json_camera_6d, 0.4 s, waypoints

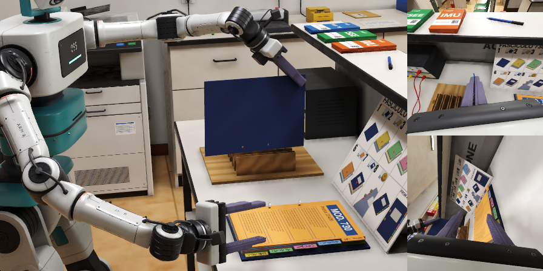R 124 195 1510, 77 -7 64, 1 100 10, 70. L 276 -158 1924, 70 60 40, 32 24 -92, 2. Base. Camera 786, -4 -94 -33
{"right": {"position": [0.124, 0.195, 1.510], "rotation": [0.642, 0.066, -0.764, 0.015, 0.995, 0.099], "gripper": 0.070}, "left": {"position": [0.276, -0.158, 1.924], "rotation": [0.643, -0.766, 0.029, 0.322, 0.236, -0.917], "gripper": 0.002}, "base": [0.000, 0.000, 0.000]}

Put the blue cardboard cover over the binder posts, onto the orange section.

{"right": {"position": [0.086, 0.153, 1.513], "rotation": [0.599, 0.138, -0.789, -0.137, 0.988, 0.069], "gripper": 0.024}, "left": {"position": [0.262, -0.131, 1.893], "rotation": [0.686, -0.726, 0.051, 0.383, 0.300, -0.874], "gripper": 0.000}, "base": [0.000, 0.000, 0.000]}
